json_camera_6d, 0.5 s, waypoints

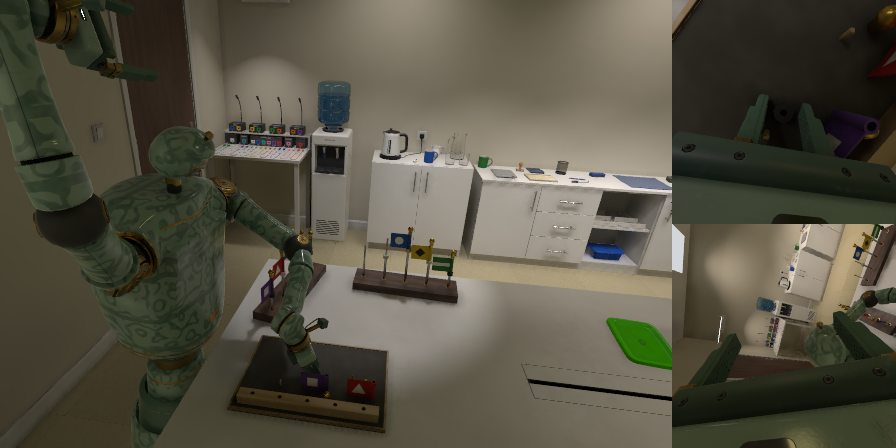R -334 -304 685, 43 -15 89, 36 93 -2, 110. L -56 431 1196, 35 79 49, 32 39 -86, 37. Base. Camera 901, 3 -92 -40
{"right": {"position": [-0.334, -0.304, 0.685], "rotation": [0.831, -0.327, -0.450, 0.358, 0.934, -0.018], "gripper": 0.110}, "left": {"position": [-0.056, 0.431, 1.196], "rotation": [0.880, -0.462, 0.114, 0.318, 0.394, -0.862], "gripper": 0.037}, "base": [0.000, 0.000, 0.000]}

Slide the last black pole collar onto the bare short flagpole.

{"right": {"position": [-0.334, -0.305, 0.685], "rotation": [0.831, -0.328, -0.450, 0.358, 0.933, -0.019], "gripper": 0.110}, "left": {"position": [-0.056, 0.432, 1.197], "rotation": [0.880, -0.462, 0.113, 0.317, 0.392, -0.864], "gripper": 0.000}, "base": [0.000, 0.000, 0.000]}
